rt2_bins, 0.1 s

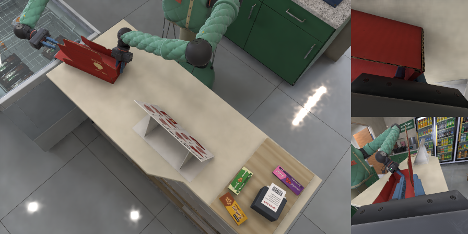R 773 -446 163, -10 99 -2, 99 10 0, 20. L 655 -132 32, 53 5 -85, -9 100 1, 18. Base. Camera 1377 580 1499, -39 -18 -90, -51 86 5

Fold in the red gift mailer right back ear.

0 128 124 123 120 104 133 248 128 128 128 128 128 128 254 128 128 128
